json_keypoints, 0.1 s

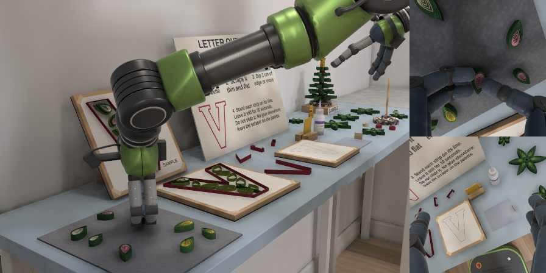R 446 -188 205, 63 5 -78, -22 -95 -24, 126, tips 0 -75 146, 12 74 147, -12 74 147. L 436 503 13, 7 -4 -100, 86 -51 8, 7, tips 0 13 130, 12 -12 131, -12 -12 131. Base. Camera -153 919 330, 70 -67 -24, -69 -72 -1
{"right": {"points": [371.0, -193.9, 297.9, 462.3, -118.5, 222.3, 430.6, -256.8, 187.3], "thumb": [0.0, -74.9, 145.6], "index": [11.5, 73.6, 146.7], "middle": [-11.5, 73.6, 146.7]}, "left": {"points": [427.4, 507.9, 133.0, 448.0, 496.3, 14.6, 424.8, 510.1, 12.3], "thumb": [0.0, 12.6, 129.9], "index": [11.5, -11.8, 130.5], "middle": [-11.5, -11.7, 130.8]}, "base": [0.0, 0.0, 0.000]}

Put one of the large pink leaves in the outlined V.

{"right": {"points": [370.9, -193.8, 297.9, 462.3, -118.4, 222.5, 430.7, -256.6, 187.3]}, "left": {"points": [411.8, 492.9, 152.1, 445.8, 491.0, 36.6, 428.3, 500.1, 33.1], "thumb": [0.0, 9.8, 128.6], "index": [11.5, -9.3, 129.1], "middle": [-11.5, -9.8, 129.9]}, "base": [0.1, -0.1, 0.000]}
